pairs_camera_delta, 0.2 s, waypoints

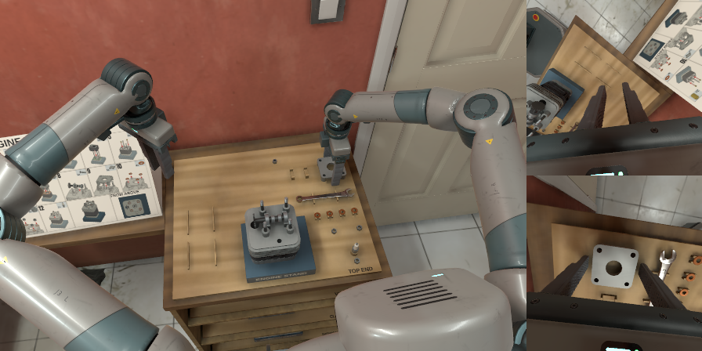R 210 -24 1228, 4 59 81, 12 80 -59, 98. L -237 -18 931, 4 59 81, -81 -46 37, 32. Base. Camera 1017, -4 -59 -81

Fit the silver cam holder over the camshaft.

R: position x=+0 y=-1 z=+0 rotation rx=-0.1 ry=+0.1 rz=+0.0 grip=-40 | L: position x=+0 y=+0 z=+0 | base forward=+0 left=+0 turn_left=+0.0
